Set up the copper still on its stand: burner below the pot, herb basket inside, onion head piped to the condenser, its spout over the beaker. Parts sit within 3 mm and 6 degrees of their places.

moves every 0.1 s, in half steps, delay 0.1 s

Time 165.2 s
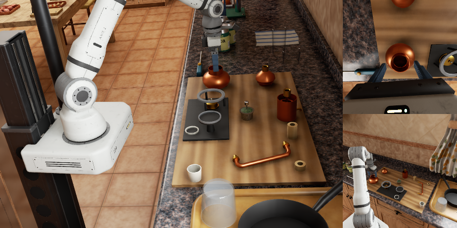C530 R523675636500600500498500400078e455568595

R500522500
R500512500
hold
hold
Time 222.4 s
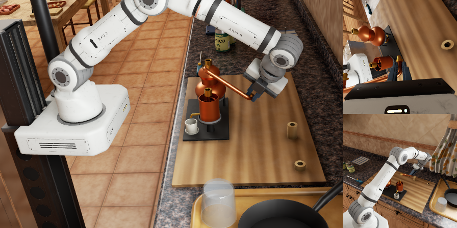C530 R541655536467580550573555459012e480571535

R490458500478516526500
R488456500478516526500
R488458502476518527500
R489458504476518525500
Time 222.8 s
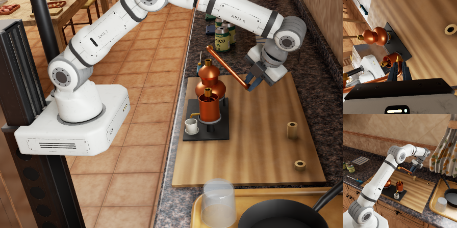C530 R539646536458580542556560443012e480569538

R487458505476516523500
R483456505476516523500
R481458508474516523500
R479462508474516523500
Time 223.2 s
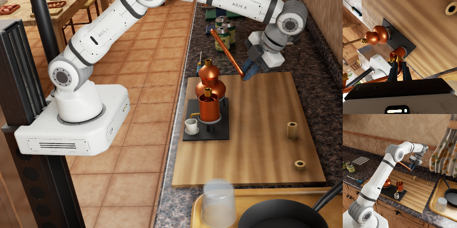C530 R536638537449580533538555426012e479567542

R476466513474516523500
R470468516473516521500
R463478519471516522500
R459490522471516522500
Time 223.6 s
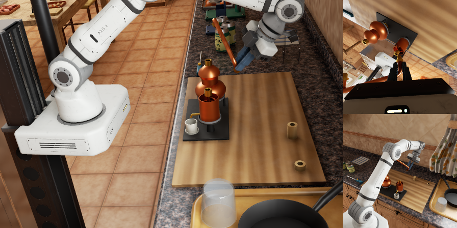C530 R530631540440576523519542411012e477563547

R460504524471516520500
R459514522471516518500
R458518524471514518500
R456520524471514518500
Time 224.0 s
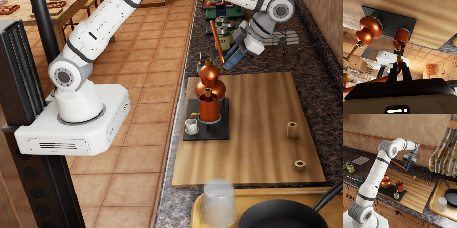C530 R521633545432572514505523403012e474559551

R456524526469514518500
R458528526468514516500
R462530523472512515500
R471534518478510512500
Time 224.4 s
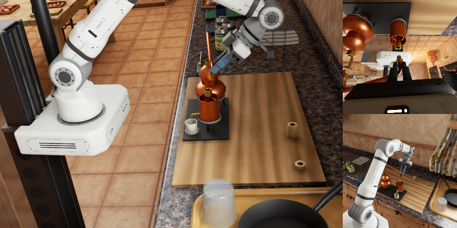C530 R512638550425566506494501400012e474558556

R483532509487506506500
R492528503494502503500
R498516500
hold
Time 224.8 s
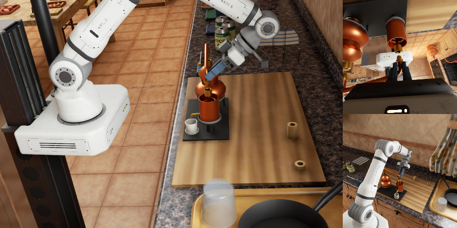C530 R510644551423563503491495401012e475560557

hold
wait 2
R500502500500502498500
R500508500
R500510500500500498500
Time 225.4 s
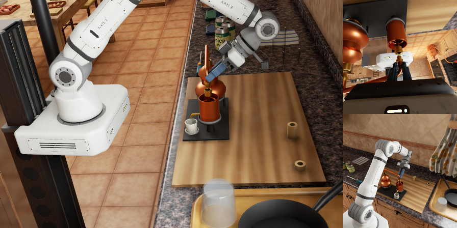C530 R510645551423564504490494401012e475560557

R500510500500500498500
R500510500
R500510500
R500510500
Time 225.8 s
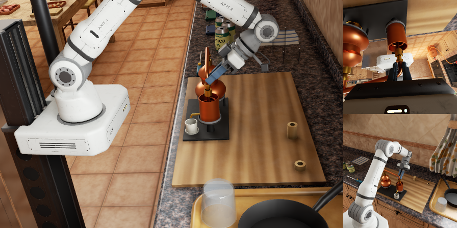C530 R510647551424565504490494401012e476560557

R500510500
R500510500
R500510500
hold
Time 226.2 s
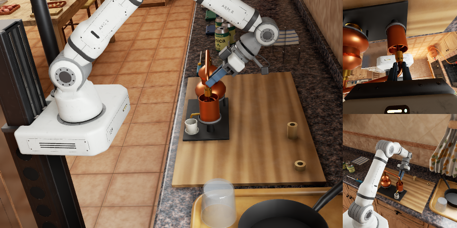C530 R510649551424565504490494401012e477561557

hold
hold
R498500500500500500510
hold
hold
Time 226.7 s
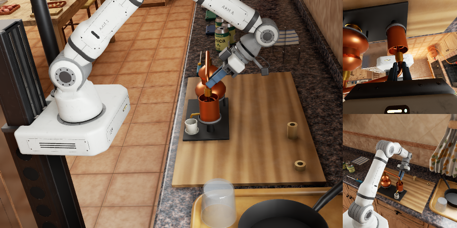C530 R510650551424565503490494401015e477561557

hold
hold
hold
R514486499
R530470498
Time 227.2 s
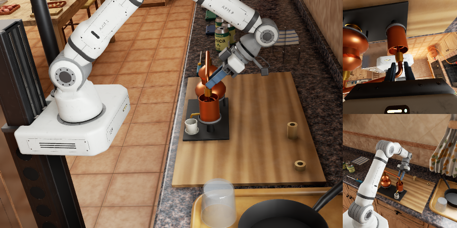C530 R511649551424565504490494401022e477561557

R544454498501500492500
R546444497499500486540
R544436496498500480540
R540438497498500478540
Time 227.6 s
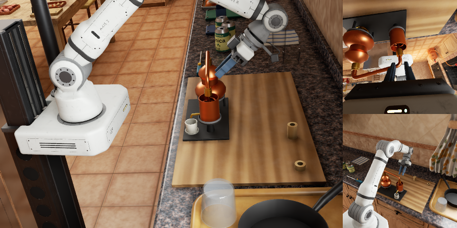C530 R520638551430571503490495401033e476560557

R532452498499500482538
R522468500500500490500
R510484500
hold
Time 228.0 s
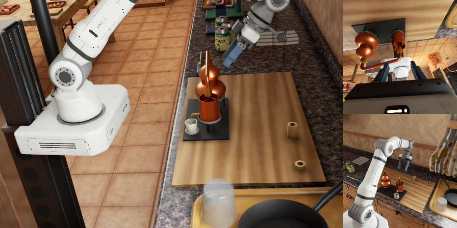C530 R525631550436577503489495401069e474558557

R500500500
hold
hold
hold
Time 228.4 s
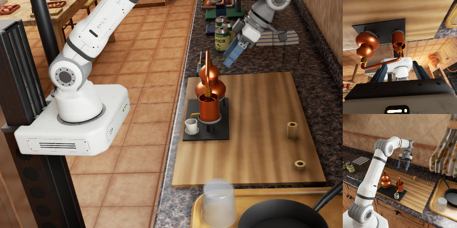C530 R525631550436577503489495401071e474558557

hold
hold
hold
hold
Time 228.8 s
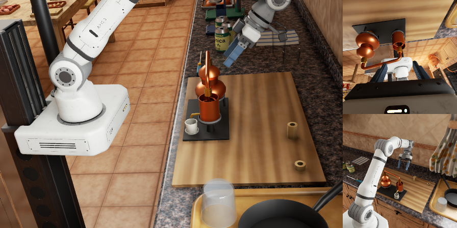C530 R525631550436577503489495401071e474558557

hold
hold
hold
hold
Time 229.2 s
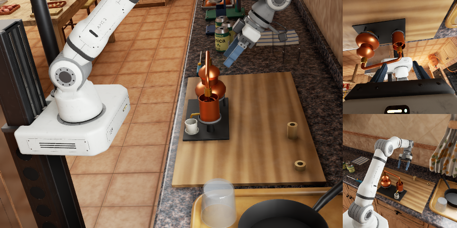C530 R525631550436577503489495401071e474558557

done
